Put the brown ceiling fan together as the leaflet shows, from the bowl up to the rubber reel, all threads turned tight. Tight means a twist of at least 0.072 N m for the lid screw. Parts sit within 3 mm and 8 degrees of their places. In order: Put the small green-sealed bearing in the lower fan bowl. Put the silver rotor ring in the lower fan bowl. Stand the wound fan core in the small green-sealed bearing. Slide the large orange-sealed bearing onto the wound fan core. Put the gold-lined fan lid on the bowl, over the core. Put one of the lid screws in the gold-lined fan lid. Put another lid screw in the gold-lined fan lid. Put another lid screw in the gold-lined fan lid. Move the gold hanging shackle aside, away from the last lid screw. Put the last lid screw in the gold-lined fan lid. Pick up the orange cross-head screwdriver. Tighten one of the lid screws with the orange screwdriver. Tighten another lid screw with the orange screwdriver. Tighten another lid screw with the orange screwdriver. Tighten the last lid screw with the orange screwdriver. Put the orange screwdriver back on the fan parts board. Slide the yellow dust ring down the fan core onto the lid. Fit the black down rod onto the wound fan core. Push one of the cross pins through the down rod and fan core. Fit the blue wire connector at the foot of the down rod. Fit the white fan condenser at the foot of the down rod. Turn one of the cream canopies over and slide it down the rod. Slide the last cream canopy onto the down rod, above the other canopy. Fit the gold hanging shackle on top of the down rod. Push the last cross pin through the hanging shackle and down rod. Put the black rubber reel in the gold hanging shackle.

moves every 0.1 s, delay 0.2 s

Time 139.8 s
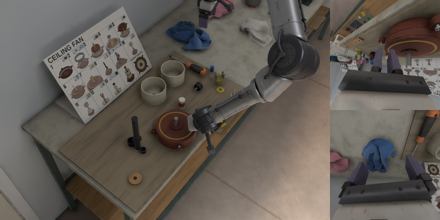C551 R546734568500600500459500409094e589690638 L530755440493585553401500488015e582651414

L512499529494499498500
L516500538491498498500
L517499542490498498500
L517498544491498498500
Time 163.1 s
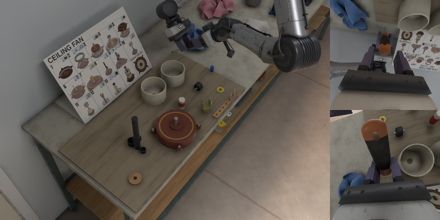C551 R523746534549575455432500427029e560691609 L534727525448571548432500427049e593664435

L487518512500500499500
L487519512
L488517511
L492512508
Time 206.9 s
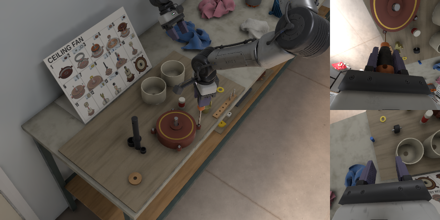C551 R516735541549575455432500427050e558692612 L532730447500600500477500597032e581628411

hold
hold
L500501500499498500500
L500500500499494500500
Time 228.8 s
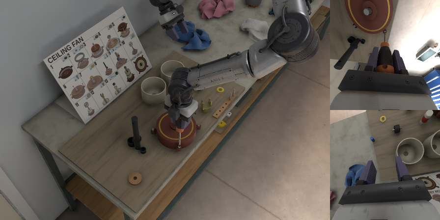C551 R516735541549575455432500427050e558692612 L512729422501600500585499447032e577634413

L500499500500461500500
L500500500500474500500
L500502500500487500500
L500503500500497500500
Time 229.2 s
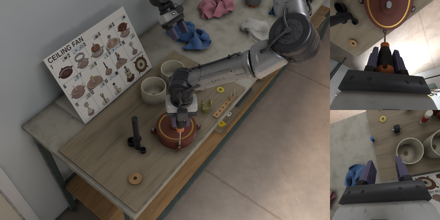C551 R516735541549575455432500427050e558692612 L512729422500600500599500510032e578634413

L500502500500508500500
L500501500499518500500
L500501500500531500500
L500501500500543500500
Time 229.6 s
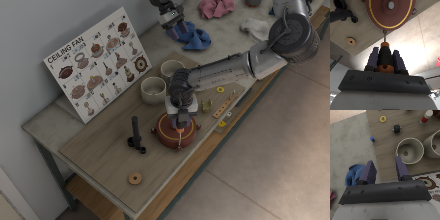C551 R516735541549575455432500427050e558692612 L512729422500600501600500509032e578635414

L500501500500549500500
L500501500500550500500
L500501500500550500500
L500501500500551500500
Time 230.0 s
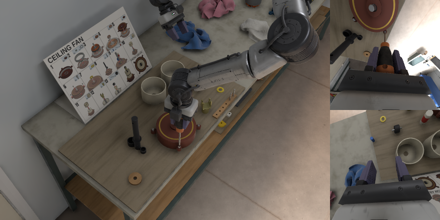C551 R516735541549575455432500427050e558692612 L512729422500600500585500447032e577634413

L500501500500551500500
L500501500500551500500e495495498
L500501500500550500500
L500501500500550500500
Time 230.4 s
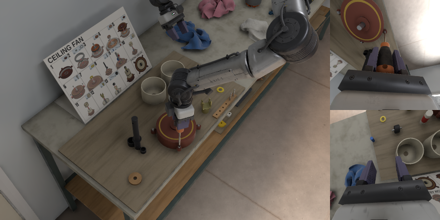C551 R516735541549575455432500427050e558692612 L512729422501600500532500405032e576633413

L501501500500550500500
L501501500500550500500
L500501500500550500500
L500501500500551500500
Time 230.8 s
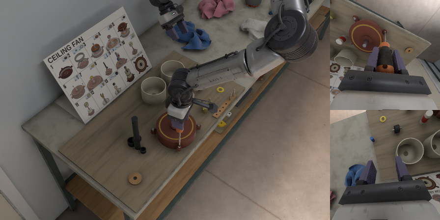C551 R516735541549575455432500427050e558692612 L512729422500600500449500414032e575632412

L500501500500551500500
L500501500500550500500
L500501500500550500500
L501501500500551500500e496495498
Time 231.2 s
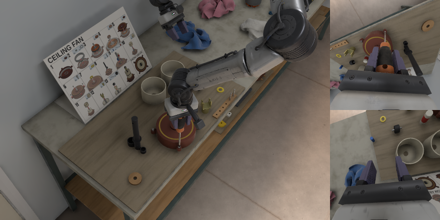C551 R516735541549575455432500427050e558692612 L512729422500600500406500465032e574631412

L501501500500550500500
L500501500500550500500
L500501500499551500500
L500501500499550500500
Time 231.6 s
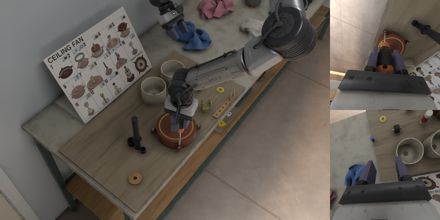C551 R516735541549575455432500427050e558692613 L512729422500600500413500549032e573629411

L500501500500549500500
L500501500500547500500
L500501500500536500500
L500501500500524500500
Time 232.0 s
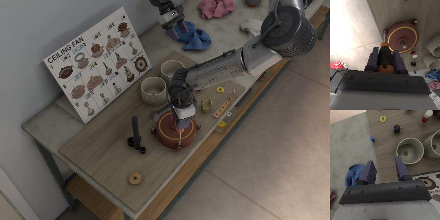C551 R516735541549575455432500427050e558692613 L512729422500600500462500592032e572628411

L500501500499513500500
hold
hold
hold
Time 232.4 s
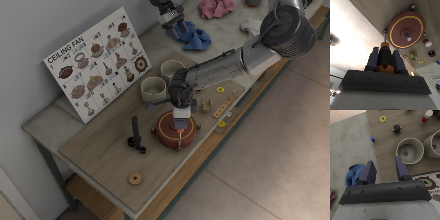C551 R516735541549575455432500427050e558692613 L512729422500600500501500600032e572628411

L500500499500496500500
L500499499500492500500
L500499500499487500500
L500499500499479500500
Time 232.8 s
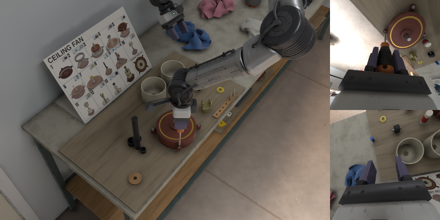C551 R516735541549575455432500427050e558692612 L512729422500600500498500600032e572628411

L500499499500466500500e499499500
L500499499500454500500
L500499500499448500500
L500500500499447500500
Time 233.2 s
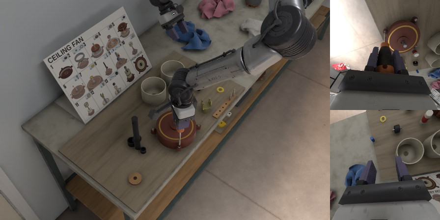C551 R516735541549574455432500427050e558692612 L512729422500600500457500590032e572628411

L500500500499447500500
L500500500500446500500
L500500500500446500500
L500500500499446500500
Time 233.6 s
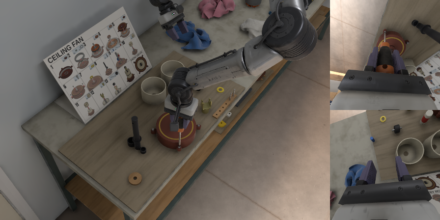C551 R516735541549575455432500427050e558692612 L512729422500600499405501531032e573629411

L500500500499446500500
L500500500500446500500e501501500
L501500499500446500500
L500500500500445500500
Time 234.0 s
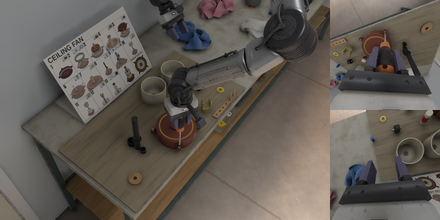C551 R516735541549575455432500427050e558692612 L512729422501600499408500460032e574631412

L500500500499446500500
L500500500499446500500
L500500500500446500500
L501500499500446500500
